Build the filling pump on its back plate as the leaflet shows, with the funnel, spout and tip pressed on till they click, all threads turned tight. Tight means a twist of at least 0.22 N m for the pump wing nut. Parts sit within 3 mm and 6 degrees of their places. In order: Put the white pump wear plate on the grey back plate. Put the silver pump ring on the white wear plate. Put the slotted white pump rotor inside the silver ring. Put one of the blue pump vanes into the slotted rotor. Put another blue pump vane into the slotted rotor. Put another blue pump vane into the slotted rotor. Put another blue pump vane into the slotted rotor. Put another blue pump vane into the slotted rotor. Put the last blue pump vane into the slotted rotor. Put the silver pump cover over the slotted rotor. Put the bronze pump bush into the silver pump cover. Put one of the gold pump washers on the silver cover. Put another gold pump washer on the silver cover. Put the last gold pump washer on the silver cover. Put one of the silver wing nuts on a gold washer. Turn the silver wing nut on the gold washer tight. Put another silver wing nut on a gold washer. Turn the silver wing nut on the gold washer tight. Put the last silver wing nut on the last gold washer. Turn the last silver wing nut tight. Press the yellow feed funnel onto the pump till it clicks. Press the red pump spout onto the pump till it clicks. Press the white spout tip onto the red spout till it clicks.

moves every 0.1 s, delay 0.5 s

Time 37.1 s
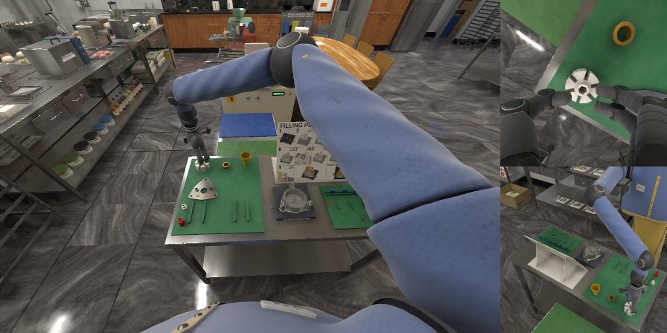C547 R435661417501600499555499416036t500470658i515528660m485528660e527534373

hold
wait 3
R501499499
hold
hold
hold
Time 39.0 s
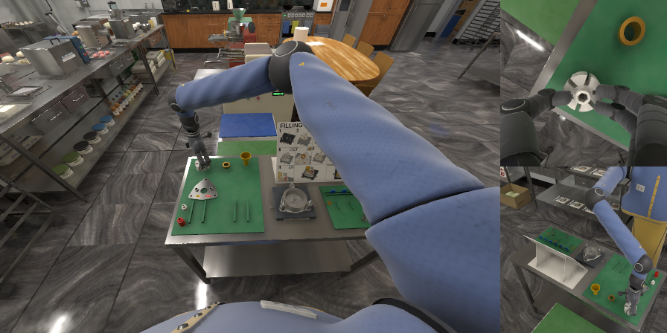C547 R435667417500600499555499417036t500470659i515528660m485529660e526538373

Rt500503500i500495500m500495500
Rt500502500i500495500m500495500
Rt500503500i500495500m500495500
Rt500503500i500495500m500495500
Rt500504500i500495500m500495500
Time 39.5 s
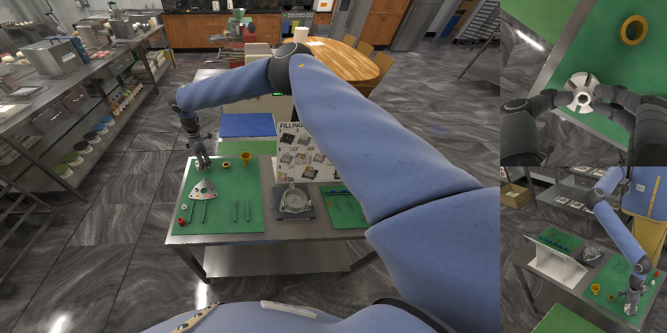C547 R435668417500600499555499417028t500474659i515524660m485525660e526539373

Rt500498500i500495500m500500501
Ri500499500m500501500
Rt500503498i500499499m500498498
Rt500507497i500498498m500496498
R499498499t500505499i500499499m500497499
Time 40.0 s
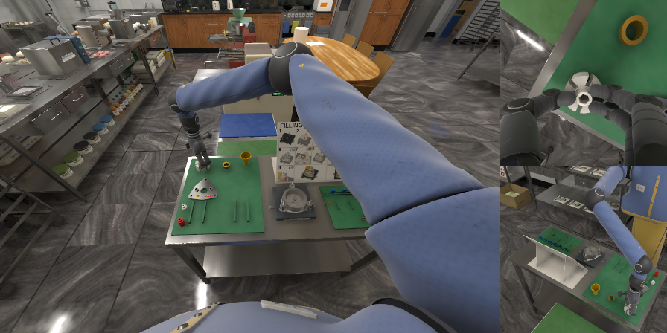C547 R435668417500600499555499417018t500477659i515517660m485519660e526539373

R500495499t500503499i500498499m500497499
R500491499t500503499m500496499
R500488499t500504498i500497499m500495498
R499487498
R499488498t500506497i500495498m500494497
R500491498m500493497
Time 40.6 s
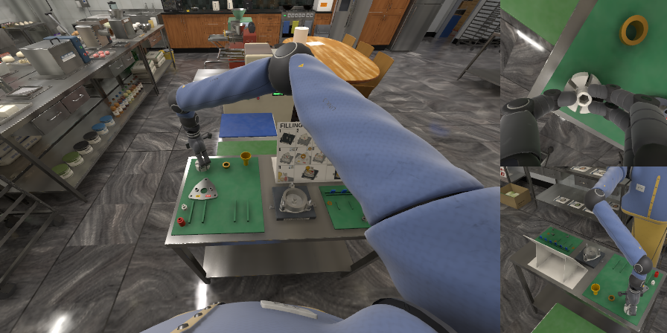C547 R435668417500600499555499417016t500478658i515515659m485518660e526539373

R500495499t500507498i500495498
Rt500507497i500494497m500492496
hold
hold
R502492497
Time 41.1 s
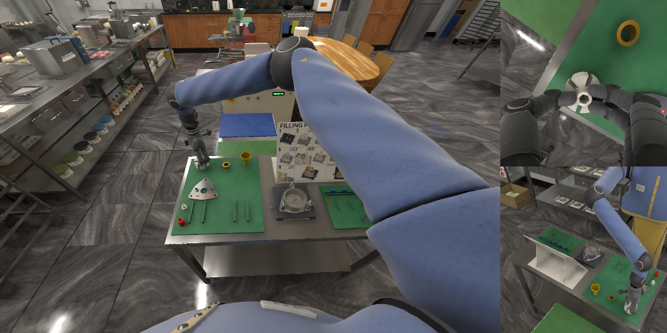C547 R435663417500600500555500417016t500478658i515515660m485518660e527536373

R506486495
R515483491500501500500
R524482487
R533482482500502500500e538486504
R540484478499503500500e544486503
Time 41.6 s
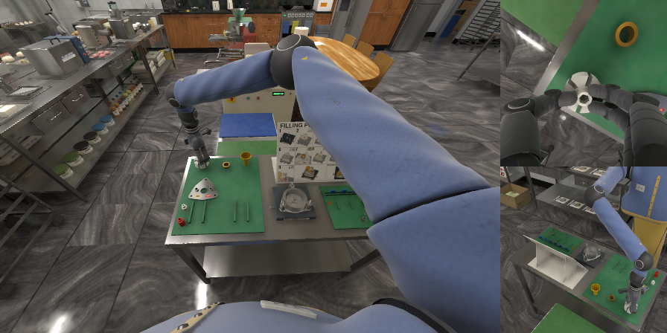C547 R435662417500600499555499417015t500479658i515515660m485518660e527535373

R544486476499503500500e548489502
R546488475499504500500e550491500
R546488475498504500500
R547490474498504499500
R547492474498504499500
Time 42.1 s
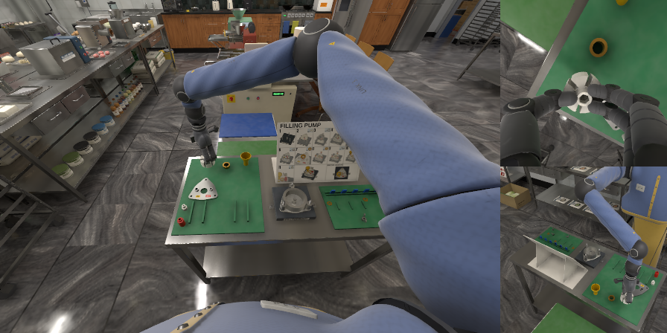C547 R448653410500600500553500415015t500479658i515515660m485518660e541529374

R547493474498504499500
R547494474499504499500e546495491
R547494474499503499500e545495489
R547495474498503499500e546498488
R547496475498504499500e547499486
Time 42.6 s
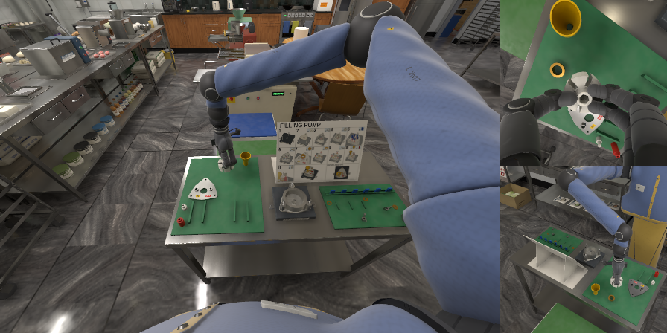C547 R473647397500600499547499412015t500479658i515515660m485518660e569522373

R547497475499504499500e546500484
R547498474499504499500e546501482
R547499474498504499500e547502480
R546500475498504499500e545504479
R546501474499504499500e547505476
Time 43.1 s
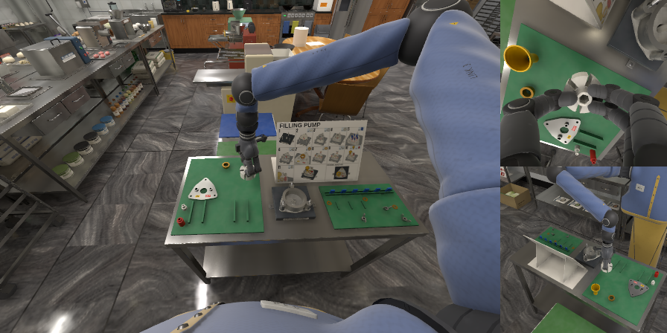C547 R499645383500600498541498409015t500479658i515515660m485518660e596519368

R544502475499503499500e544505475
R540505477499503499500e540506476
R533506482499502499500
R526507485499502499500
R519508489
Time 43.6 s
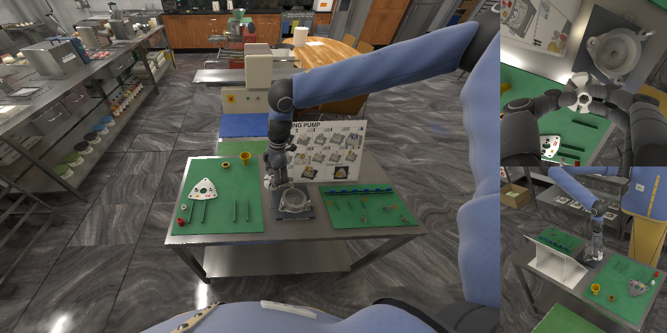C547 R525645369500600496534496406015t500479658i515515660m485518660e621519357

R511508493
R505507495
R501503497
hold
hold
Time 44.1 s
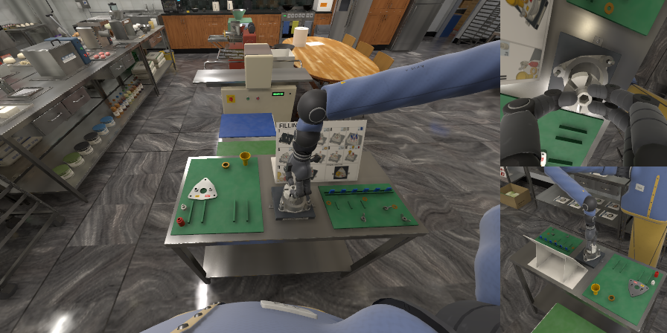C547 R544649359501600495529495404015t500479658i515515660m485518660e640522345

hold
hold
Rt500506498m500491495
hold
hold
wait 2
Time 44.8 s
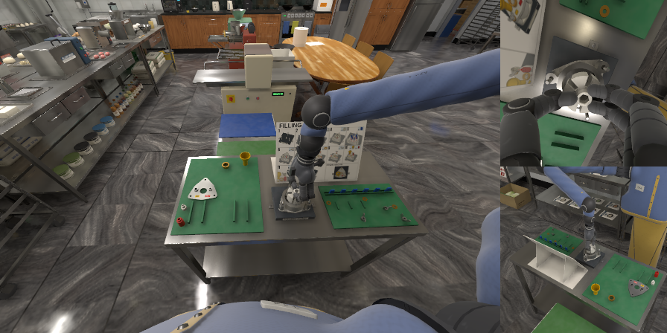C547 R547652358501600495529495404015t500479658i515515660m485518660e643525343

hold
R498498499
hold
hold
R499499499
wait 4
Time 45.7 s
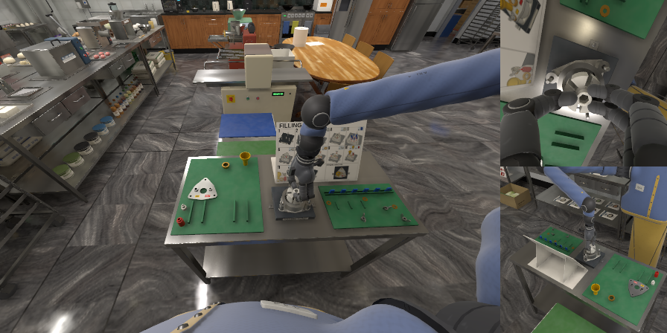C547 R546652358501600495529495404015t500479658i515515660m485518660e643525343

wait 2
R499501499
R499504499
R499504499
R499503499
R499505499
R498508498
R498512498e499507502
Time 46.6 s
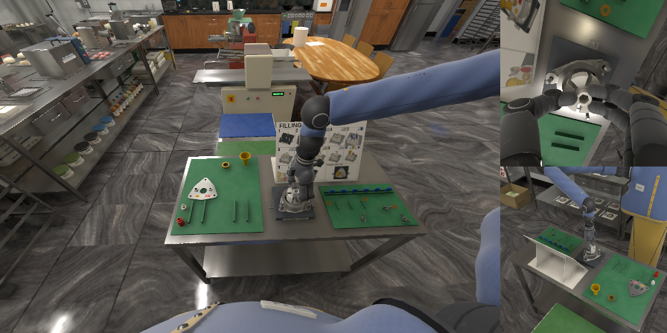C547 R547653358501600495529495404015t500479658i515515660m485518660e643525344

R499515499i500495498m500491494
R499512499
R500507499
hold
hold
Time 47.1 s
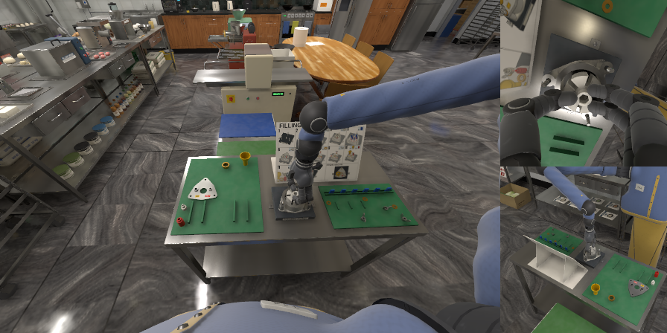C547 R546657357501600495529495404015t500479659i515515660m485518660e643528345

hold
hold
hold
R499499499t500503499i500498499m500495497
Rt500501500i500499500m500499500
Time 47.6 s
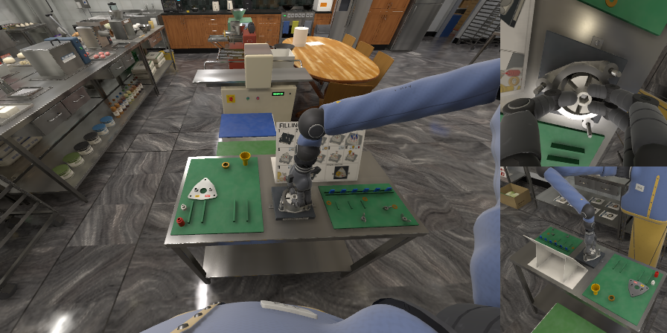C547 R547662357501600495529495404015t500479659i515515660m485518660e642531346

Rt500498500i500502500m500502500
Rt500497500i500503500m500503500
Rt500496500i500504500m500504500
Rt500494500i500510500m500507500
Ri500508500m500505500
Rt500497500
Rt500499500
hold
